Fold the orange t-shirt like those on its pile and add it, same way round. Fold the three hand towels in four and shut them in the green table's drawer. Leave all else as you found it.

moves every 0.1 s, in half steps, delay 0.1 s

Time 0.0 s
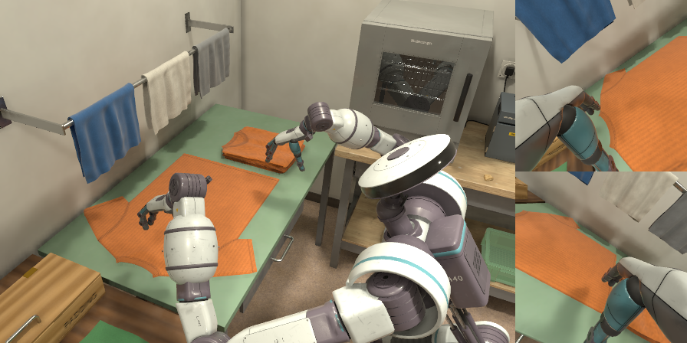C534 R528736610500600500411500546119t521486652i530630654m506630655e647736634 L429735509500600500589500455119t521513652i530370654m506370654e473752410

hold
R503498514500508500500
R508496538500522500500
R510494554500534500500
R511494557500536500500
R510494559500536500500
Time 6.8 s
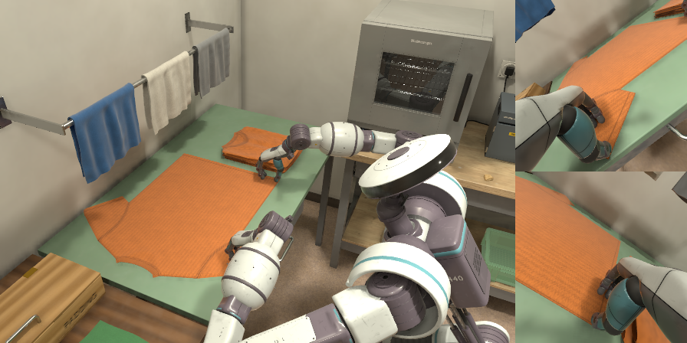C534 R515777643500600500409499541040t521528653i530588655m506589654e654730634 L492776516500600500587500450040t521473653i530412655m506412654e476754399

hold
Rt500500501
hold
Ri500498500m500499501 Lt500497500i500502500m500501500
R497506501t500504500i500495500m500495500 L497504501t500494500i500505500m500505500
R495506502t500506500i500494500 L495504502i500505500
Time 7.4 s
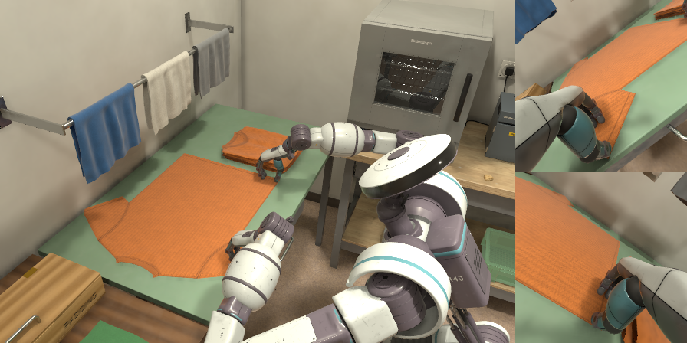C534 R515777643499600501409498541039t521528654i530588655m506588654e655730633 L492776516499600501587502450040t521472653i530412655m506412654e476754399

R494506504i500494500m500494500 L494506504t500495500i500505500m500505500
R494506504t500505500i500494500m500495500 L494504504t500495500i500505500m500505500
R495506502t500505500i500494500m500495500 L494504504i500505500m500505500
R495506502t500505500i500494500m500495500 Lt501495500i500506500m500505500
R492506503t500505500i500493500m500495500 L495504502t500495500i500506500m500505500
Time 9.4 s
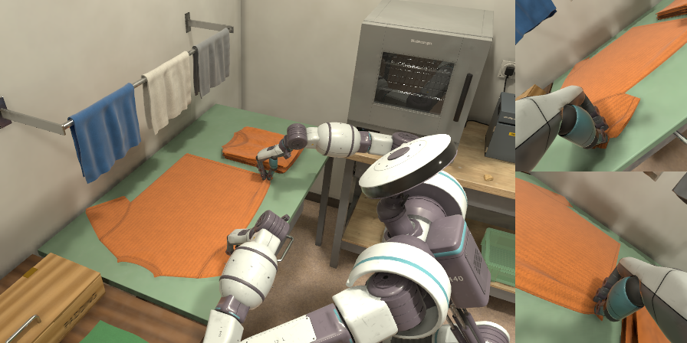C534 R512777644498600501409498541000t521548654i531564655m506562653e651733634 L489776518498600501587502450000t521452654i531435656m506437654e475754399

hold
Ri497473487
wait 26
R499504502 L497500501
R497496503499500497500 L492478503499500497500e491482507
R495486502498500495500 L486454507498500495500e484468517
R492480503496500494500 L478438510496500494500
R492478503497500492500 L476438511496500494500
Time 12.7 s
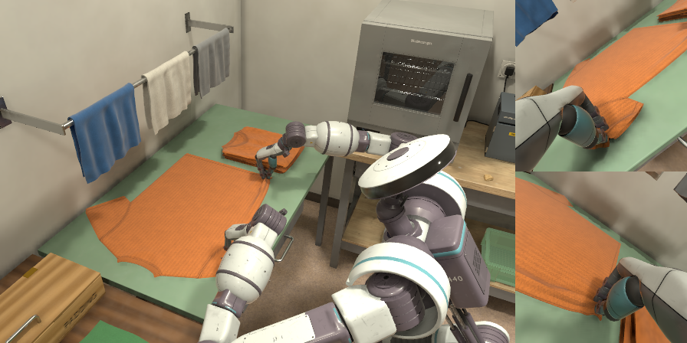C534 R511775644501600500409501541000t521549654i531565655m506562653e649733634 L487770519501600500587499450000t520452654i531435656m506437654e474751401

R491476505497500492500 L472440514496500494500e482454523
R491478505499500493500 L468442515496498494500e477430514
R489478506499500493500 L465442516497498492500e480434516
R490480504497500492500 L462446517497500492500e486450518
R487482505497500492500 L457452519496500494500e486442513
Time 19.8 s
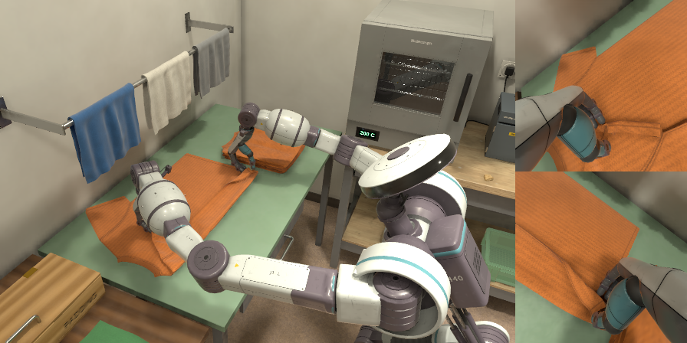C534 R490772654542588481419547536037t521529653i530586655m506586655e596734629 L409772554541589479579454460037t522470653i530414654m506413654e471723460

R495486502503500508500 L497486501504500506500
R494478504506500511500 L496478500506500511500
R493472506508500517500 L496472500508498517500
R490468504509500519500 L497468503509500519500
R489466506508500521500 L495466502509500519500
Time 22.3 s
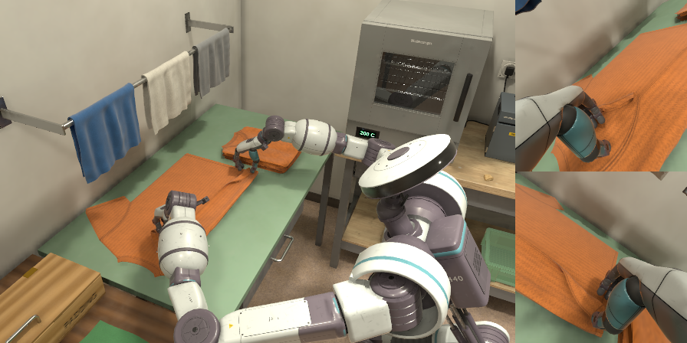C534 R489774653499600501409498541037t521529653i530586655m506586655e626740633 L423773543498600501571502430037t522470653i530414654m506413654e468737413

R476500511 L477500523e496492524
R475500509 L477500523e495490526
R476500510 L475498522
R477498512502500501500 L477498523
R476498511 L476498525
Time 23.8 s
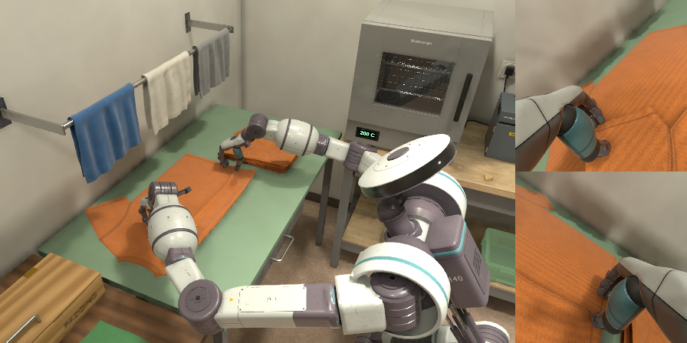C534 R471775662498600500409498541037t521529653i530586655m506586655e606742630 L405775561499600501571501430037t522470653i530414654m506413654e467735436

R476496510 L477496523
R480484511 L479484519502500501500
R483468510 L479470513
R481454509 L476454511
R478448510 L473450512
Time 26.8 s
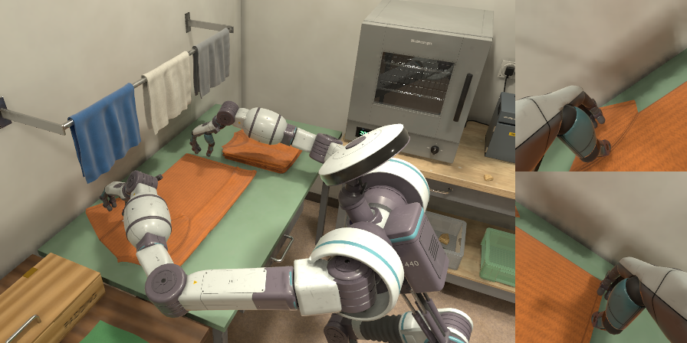C534 R438769680496600502409495542037t521529653i530586655m506586655e573739641 L368769574479597511586524455037t522470653i530414654m506413654e444735449

B534500499
B519500499
hold
hold
hold
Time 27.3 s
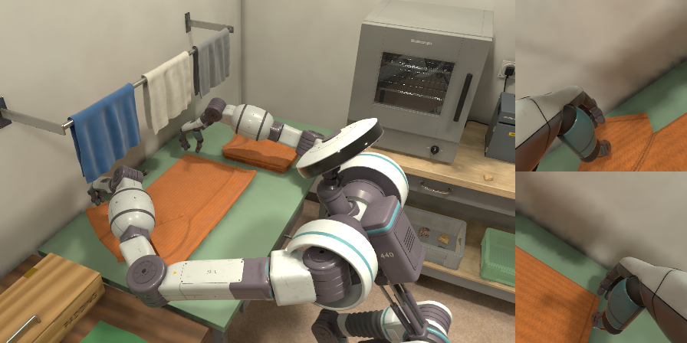C534 R425769688496600502410495542037t521529653i530586655m506586655e559739648 L354769582479597511586524455037t522470653i530414654m506413654e430735456

hold
hold
hold
hold
hold
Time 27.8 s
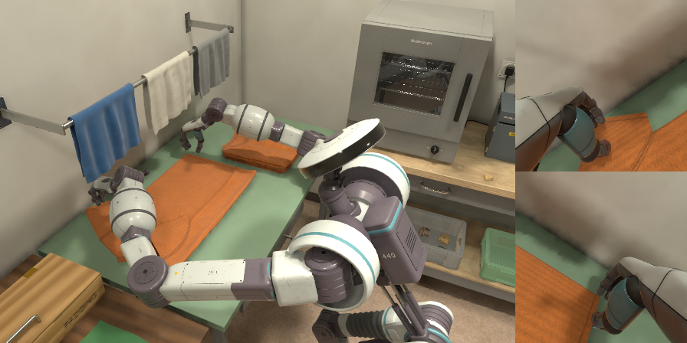C534 R426769688496600502410495542037t521529653i530586655m506586655e560739648 L355769582479597511586524455037t522470653i530414654m506413654e430735456

hold
hold
R496512498 L492510503496500494500
R493522495499500497500 L483520504495498487500
R490526493 L480524507494498484500
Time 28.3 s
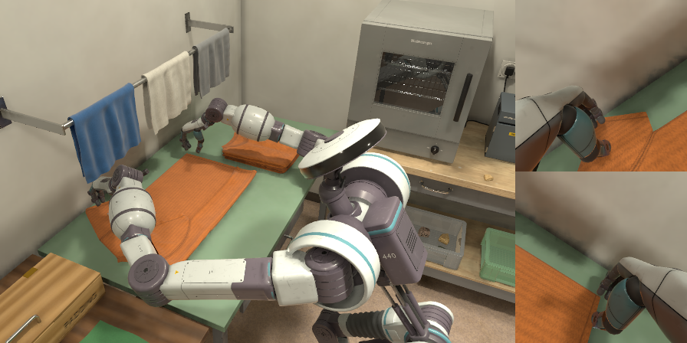C534 R426770687496600502410495542037t521529653i530586655m506586655e560739648 L354769582481598510587521455037t522470653i530414654m506413654e430735457

R489524495 L482524506493498486500
R493522497499500497500 L483520504492498488500
R494520498 L486516503494498489500
R494516498 L490512504495498491500
R495514496 L492510503496498494500
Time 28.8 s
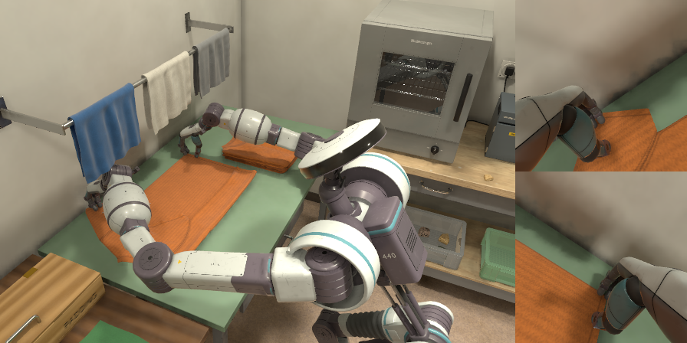C534 R424775686498600501409498542037t521529653i530586655m506586655e557741646 L350775583493600504589508456037t522470653i530414654m506413654e431733467

R497510497 L493508501498500495500
R499508497 L496506500499500497500
L496504500
hold
hold
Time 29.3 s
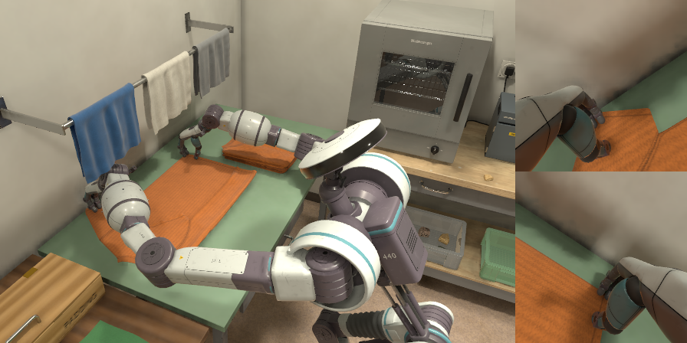C534 R423777685498600501409497542036t521530653i530586655m506586655e557742646 L349776583497600502590503456037t521471653i530414654m506413654e432732471

L500504500500500500500
Rt500501501i500498500m500498500 Lt500498500i500501500m500501500
R500506500t500504501i500494500m500494500 L501506498t500495500i500504500m500505500
R503508499 L503506499
R505508498t501506500i500494500m500494500 L503506497t500495500i500505500m500505500
R505508498t501507500i500494500m500494500 L503506497t500495500i500505500m500505500
R504508500t501506500i500494500m500494500 L503506497i500505500m500505500
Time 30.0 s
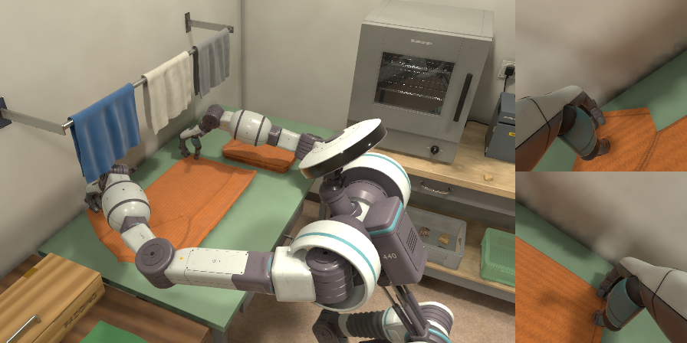C534 R424777685498600501409498542026t521533654i530580655m506580655e557742646 L350776583497600502590503456028t521467653i530418655m506418654e432732470

R504508500t501506500i500494500m500494500 L503506497t500496500i500505500m500505500
R504508500t500507500i500494500m500494500 L503506499t500495500i500505500m500505500
R505508498t500507500i500494500m500494500 L504506500i500505500m500505500
R505508498t500507499i500493499m500494499 L505506498t499495500i500505500m500505500
R504508500t501507499i500493499m500494499 L505506498t500495500i500505500m500505500
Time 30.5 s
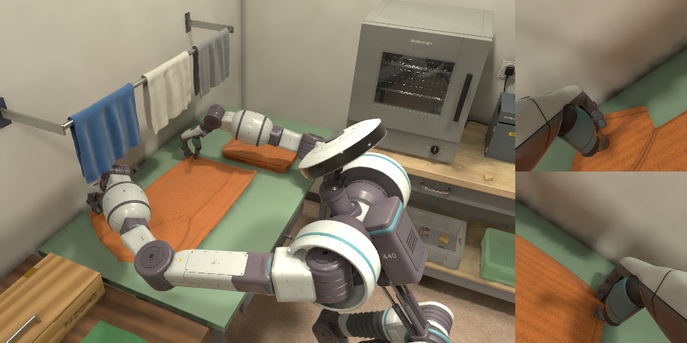C534 R425777684498600501409498542009t521542654i530571655m506571655e559742646 L351776582497600502590503456014t522461653i530425655m506426654e432733469

R504508500t501506500i500494500m500495500 L505506498t500495500i500505500m500505500
R504506500t501505500i500495500m500495500 L505506498t500495500i500506500m500505500
R506508501t501506500i500494499m500495500 L503506497t500495500i500506500m500505500
R506508501t501509497i500492497m500496498 L503506497t500495500i500506500m500505500
R504508500t503524492i499483494m501492496 Lt500494500i500507499m500505500
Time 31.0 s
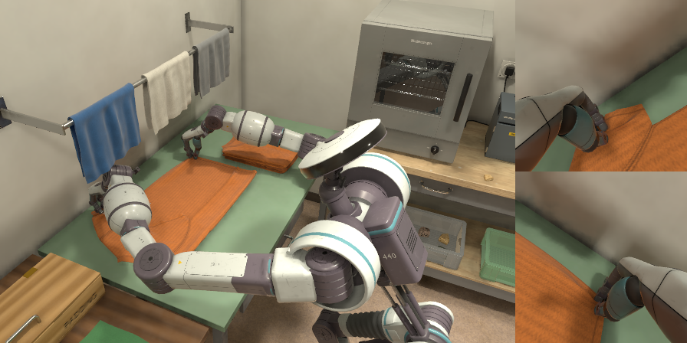C534 R426777684498600501409497542000t521546655i530566656m506565656e561742647 L352776581497600502590504456000t522454654i530433655m506433655e431734467

Rt504536484i498474489m501487493 Lt500494500m500505500
Rt505540482i498472487m501486493 Lt500495499i500505498m500501499
Rt505540481 Lt501483494i499513495m500505497
Lt503469487i499521491m501510494
Lt505459481i498525488m501513494
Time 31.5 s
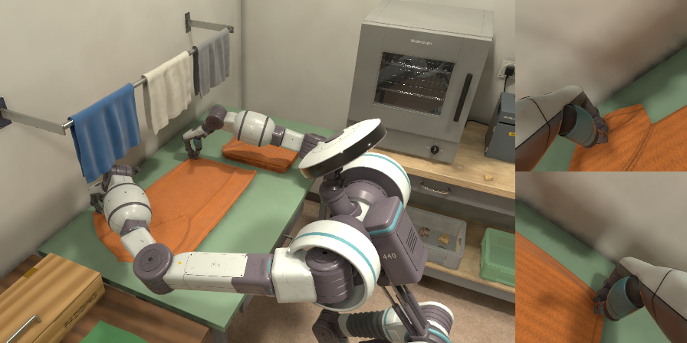C534 R427777683498600501409497542000t521548654i530564655m505563654e561742647 L353776581497600502590504456000t521452655i530438655m506438654e431734467

hold
Lm501512494
hold
hold
hold
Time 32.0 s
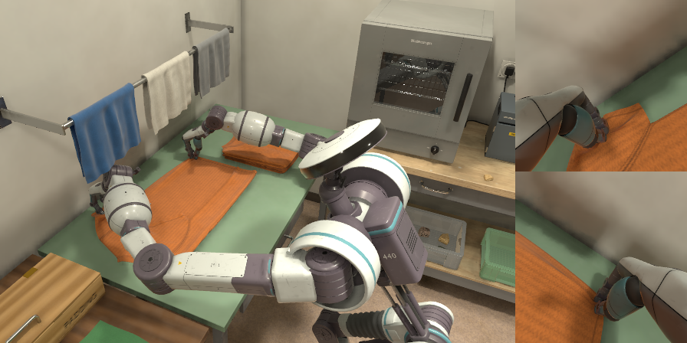C534 R427777683498600501409497542000t521548654i530564655m505562654e561742647 L353776581497600502590504456000t519450654i530441654m503439654e431734467

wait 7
R502498501502500501500 L506486496502500505500e494492482
R505488498503500503500 L514466493504500510500e491490466
R508480497502500505500 L519452491507500514500e490490457
R510476496501500507500 L522454490507500514500e493496460
R510476496503500508500 L524454489507500514500
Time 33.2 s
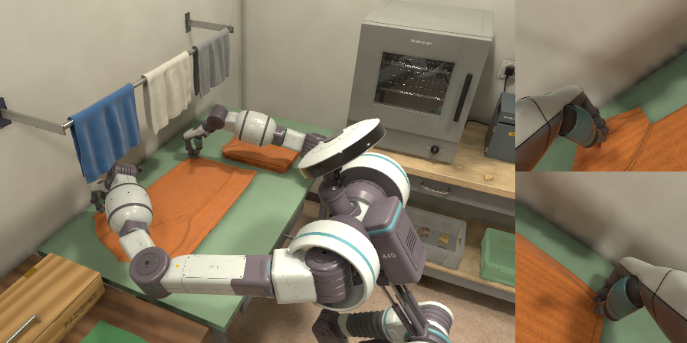C534 R427775683496600502409495542000t521548654i530564655m505562654e564742648 L355771580491599505589511457000t519449654i530441654m503439654e430732461

R510480496503500508500 L527458488505500513500
R510480496502500505500 L530460487505500513500
R513480495502500505500 L532460485506500511500
R514482493501500507500 L536464483508500512500
R514482493503500508500 L538466481507500514500e498500460
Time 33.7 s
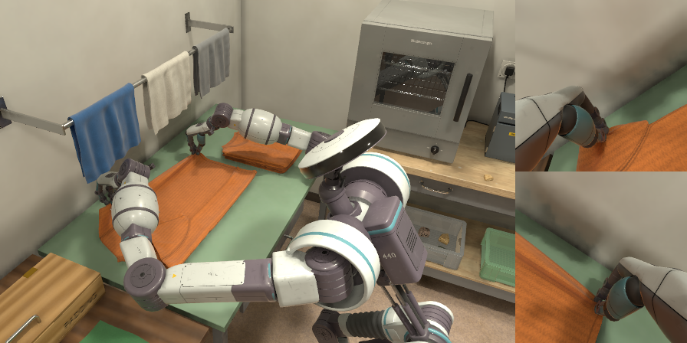C534 R430769682490599505410488542000t521548654i530564655m505562654e570741650 L362759577478597511587525458000t519449654i530441654m503439654e429732450

R516484494504500506500 L539470480505500513500e498498460
R517486492502500505500 L541470480505500513500e499498461
R517488492502500505500 L544478479505500513500
R516488494502498505500 L543480481506500511500
R510494496 L526490489504500506500
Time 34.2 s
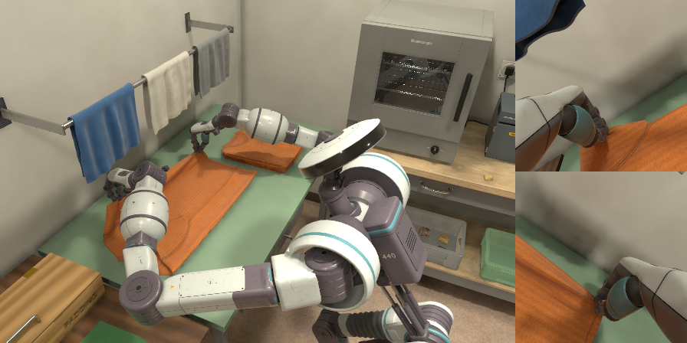C534 R434765680484598508411482542000t521548654i530564655m505562654e577741651 L372750572465592517583539460000t519449654i530441654m503439654e429733439

R503498499499500502500 L508496497
hold
hold
hold
hold
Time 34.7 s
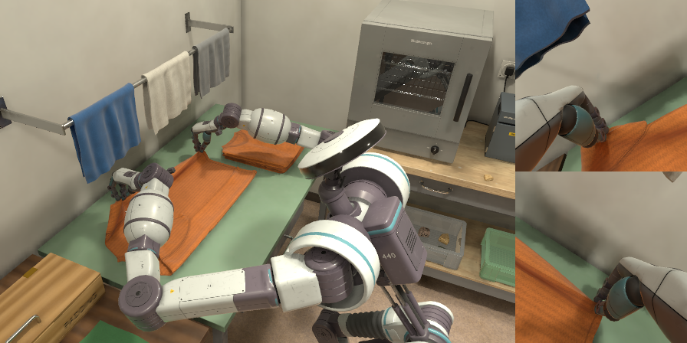C534 R435764680482598508411480541000t521548654i530564655m505562654e579741651 L375749571463591519582542461000t519449654i530441654m503439654e429734437

hold
hold
hold
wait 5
R508498497503500503500 L519496491501500507500
R516494494504500506500 L538490481504500510500
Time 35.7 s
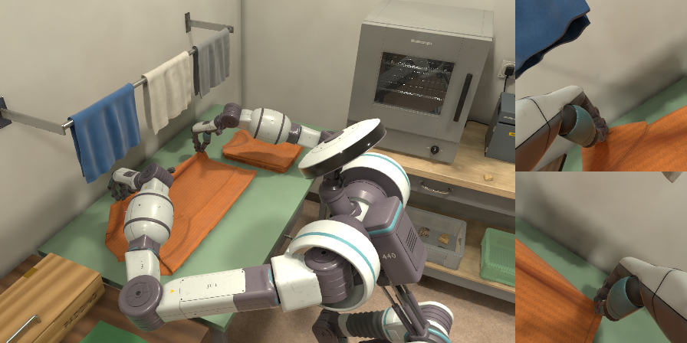C534 R435764679482598508411480541000t521548654i530564655m505562654e579741651 L376749571462591519582542461000t519449654i530441654m503439654e429734437

R521492492504500506500 L550490475505500509500e504504471
R521492492501500507500 L549490477e502498475
R519498491501500507500 L546496478e502498479
R518502493502500505500 L547502481e503502484
R518502493502500505500 L545506480e503504482
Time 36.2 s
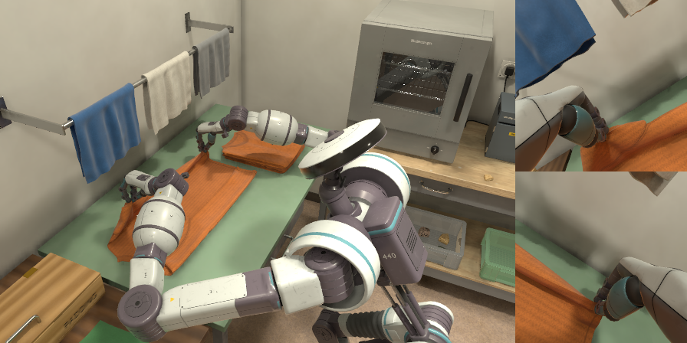C534 R440763677476596511413473541000t521548654i530564655m505561654e587741652 L388746565457588521579548462000t519449654i530441654m503439654e430735430

R517502490504500506500 L544510478498500499500
R517502492503500508500 L544512478
R517508492501500507500 L544516479
R517510492502500505500 L542520483
R517510492502500505500 L540522482e504508484
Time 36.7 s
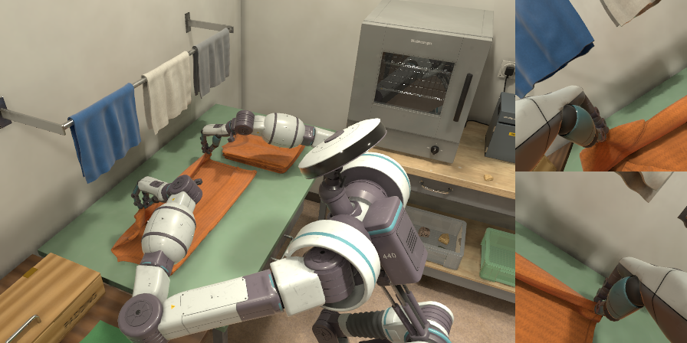C534 R444763675471595514414468540000t521548654i530564655m505561654e595741652 L399749560457588521579548462000t519449653i530441654m503439654e431738425

R516510494504500506500 L538526481e504508484
R514512493501500507500 L536528483e505512487
R513514495501500507500 L534532486e505516487
R513514495502500505500 L531532487
R511516494504500506500 L528538486
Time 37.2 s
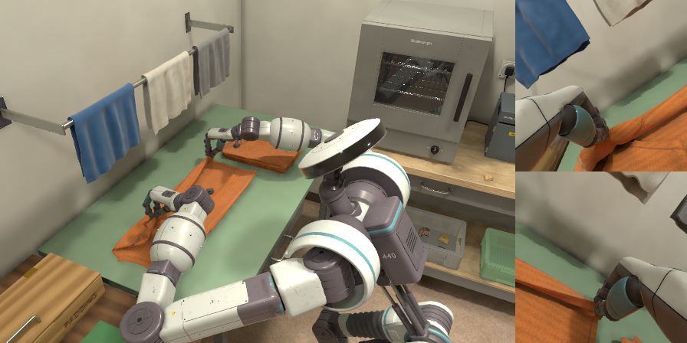C534 R448767673465592516417461539000t521548654i530564655m505561654e603742652 L410757555457588521579548462000t519448653i530441654m503439654e433741421

R511516494504500506500 L525538487
R510516496503500508500 L522540490
R510518498501500507500 L521540492e508518491
R506520496502500505500 L518542493e508516492
R505516498504500506500 L513540495e507516494
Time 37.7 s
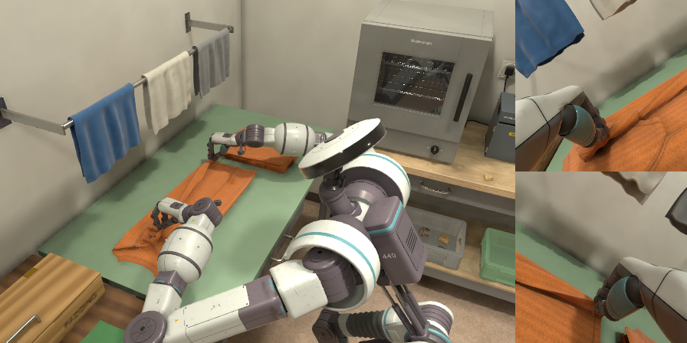C534 R451771672460590519419455538000t521548654i530564655m505561654e608743651 L416767552458588521579547462000t519448653i530441654m503439654e435747418

R503512497 L508526497
hold
R500500500
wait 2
Rt505539482 L497500501t507464483i498522489
Rt503526489i499485493m501498497 L495500502t505477489i498511494m503503496
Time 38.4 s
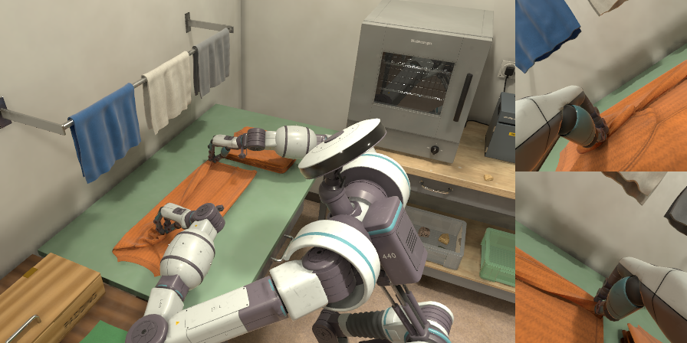C534 R451772672458588520420453537000t521548654i530564655m505561654e610744650 L417772551458588521579547462000t519448653i530441654m503439654e436749417

Rt501501497i500505499m500513500 L494500504t503502497i500490500m502487500
Rt500483499i500518500m500521501 L494500504t502519500i500479500m502483500
Rt500480500i500521499m500518500 Lt502525501i501480501m501479500
R499500502498500499500t500481501i500519500m500515501 L497500501499500497500t501520502i500482501m501484501
R497494501495500491500t500493500i500508499m500507500 L495494502495498491500t500508500m500491501
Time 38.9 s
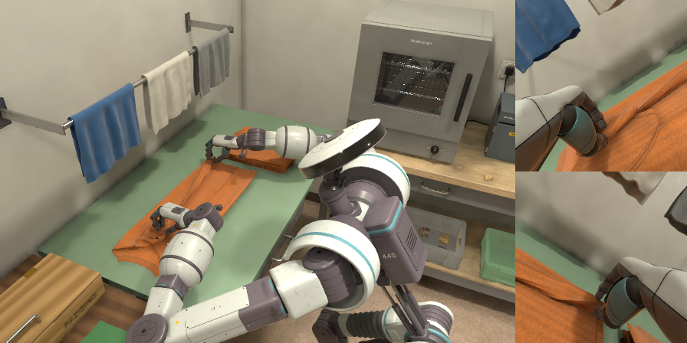C534 R451773672458588520420453537023t521536653i530579655m505580654e610744650 L416772552458588521579547461020t521463653i530422654m506422654e436749417

R493486501492500483500i500501500 L490488502492498483500
R490482502492500479500 L490482504492498479500
R488484502490500476500 L490482504490496476500
R490484502490500476500 L490482502490496478500e487474525
R490482502490500478500 L490484504490496478500e488472523
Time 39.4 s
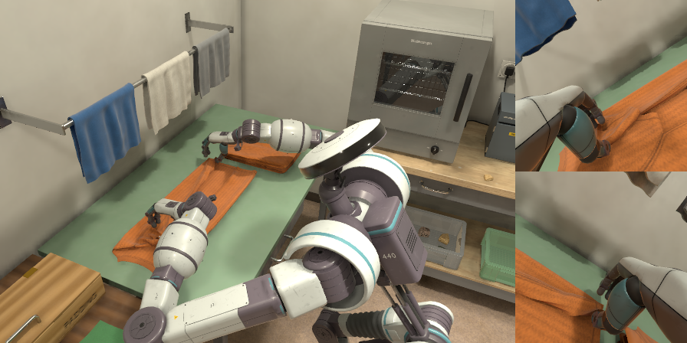C534 R450770672471595514414467540037t522529653i530586655m505587654e602742652 L415769552471595514586532461037t521471653i530414655m506414655e434746421

R493488501490500478500 L492486503490496478500
R492492503490500478500 L492492503490496476500
R493504501490500476500 L493504501490496476500
R493512501490500476500 L495512502490496478500
R494518499490500478500 L495518502490496478500
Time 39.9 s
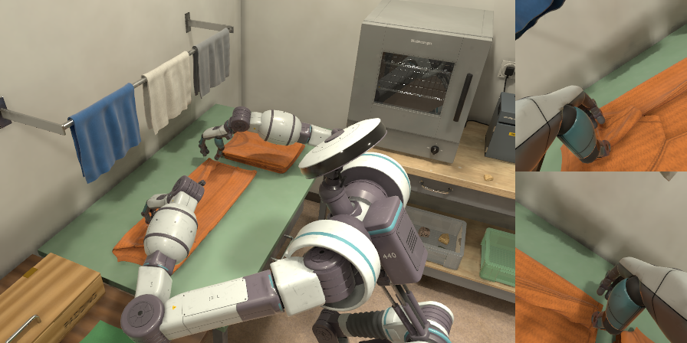C534 R449768673488599505410487542037t521529653i530586655m505587654e590739653 L413767553489599505592512462037t521471653i530414655m506414655e432741427

R495520502490500478500 L495520502492496479500
R497522503490500476500 L497522501492496477500
R496520500492500479500 L500522500492496479500
R506512496495500487500 L510514496495498487500e498498506
R519506491 L525504491
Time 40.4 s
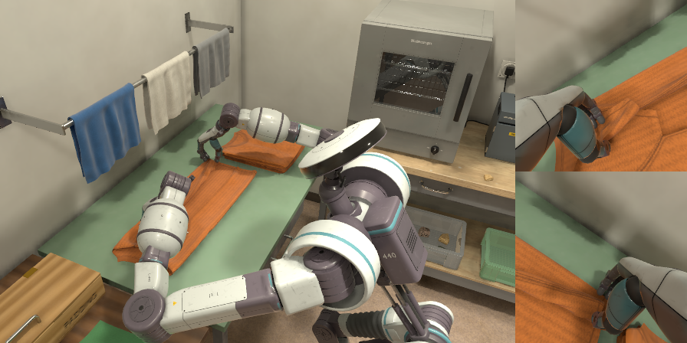C534 R448774672511599495410512542037t521529653i530586655m505587654e577739652 L413773553511599496593488466037t521471653i530414655m506414655e432742433

R529500488 L534498486
R527498488 L536498487
R524500489 L531500487
R524502490 L531502489
R524500489 L531502487
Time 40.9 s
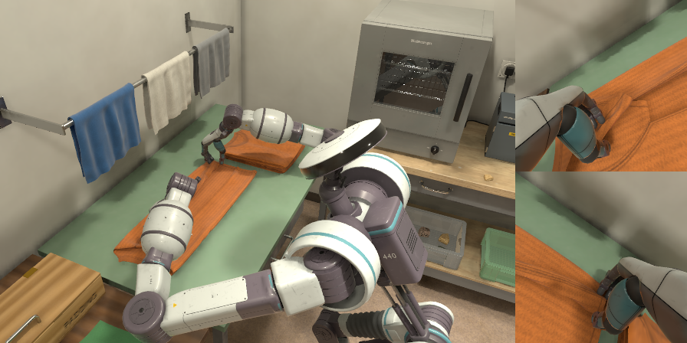C534 R454774670512599495410514542037t522529653i530586655m505587654e583739652 L421773550513599496593487466037t521471653i530413655m506413655e432743431

R525500487 L533500488
R525498487 L533500488e502500496
R524500489 L533500488e501498494
R524500490 L531500489e501500494
R526500489 L533500488e501502498
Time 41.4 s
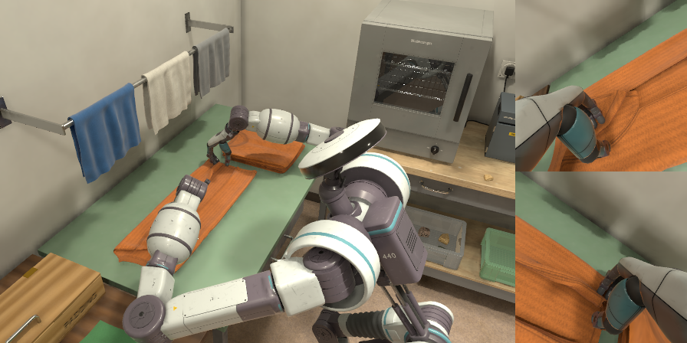C534 R460774666512599495410514542037t522529653i530586655m505587654e590738653 L429773547513599496593487466037t521471653i530413655m506413655e432744429

R524500489 L533502488e503504499
R524500489 L531502487e503502499
R524500489 L531500487
R524502489 L531500487
R526500489 L533500488
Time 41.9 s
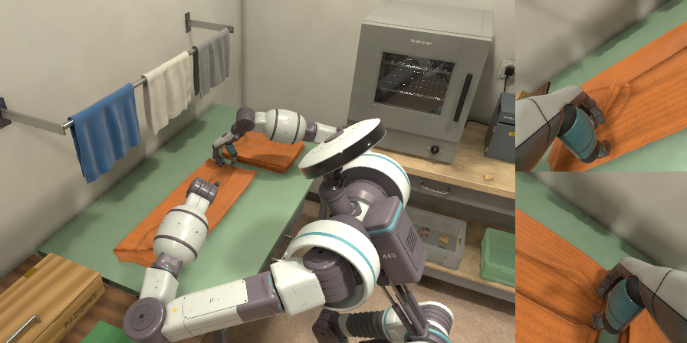C534 R467774663512599495410513542037t521529653i530586655m505587654e597736654 L439773544513599496593487466037t521471653i530413655m506413655e433745427

R524498489 L530498491e494482498
R519484491501496503500 L525484498502504505500e488458497
R514466493502490505500 L518464503504510510500e488456497
R514450493503486508500 L519450506506516516500e491466501
R516446494502486510500 L518448508507518518500
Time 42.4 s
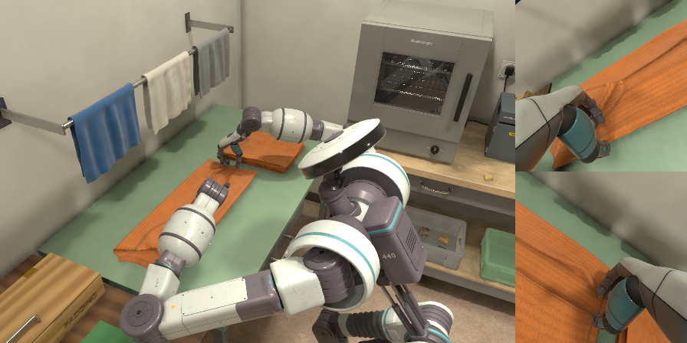C534 R473771661511599496409511539037t522529653i530586655m505587654e604733654 L446770542509600497592491462037t521471653i530413655m506413655e431739426

R511466494501490507500 L513466505
R504488500499496502500 L506488502501504503500
hold
hold
hold
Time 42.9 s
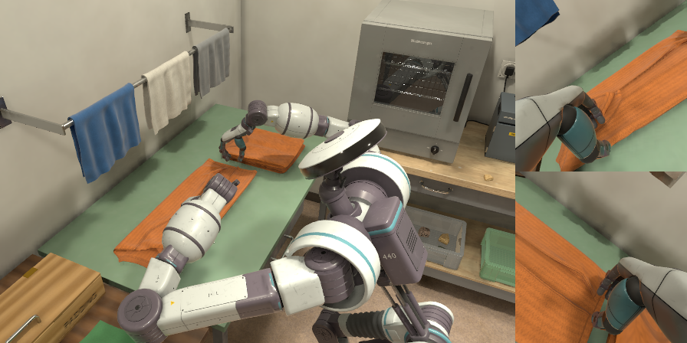C534 R475764660506600498406507532037t521529653i530586655m505587654e608730654 L448762543500600500589500455037t521471653i530413655m506413655e430736427

R501498498
R501498498 L500498500
R501498498
L500500500
hold
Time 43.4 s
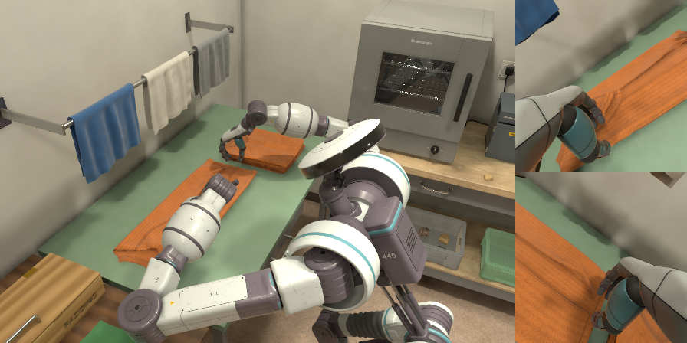C534 R475763660506600498406507532037t521529653i530586655m505587654e608730654 L448762543500600500589500455037t521471653i530413655m506413655e430736427

hold
hold
R478502491501500498500 L483502510501490498500
R458502482499500497500 L464502517500480496500
R447504477 L454504522497476492500e496494531
R448504478500500496500 L452506521497476492500e493474527
